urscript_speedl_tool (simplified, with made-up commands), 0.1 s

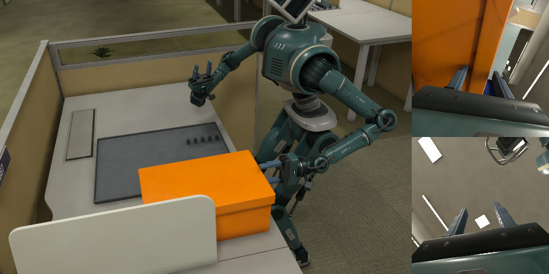R -38 626 1607, 17 -95 -25, 84 1 54, 60. L 162 801 1020, -97 -2 -24, 2 -100 1, 56. Base. Camera 949, -2 53 85, 100 4 0

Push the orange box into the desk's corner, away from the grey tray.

right: speedl(in_tool([0.000, 0.000, 0.000, 0.00, 0.00, 0.00]), a=5)
right: rq_move(116)
left: speedl(in_tool([0.001, 0.001, -0.089, 0.07, 0.00, -0.15]), a=5)
left: rq_move(124)
set_base([0.000, 0.000, 0.00])
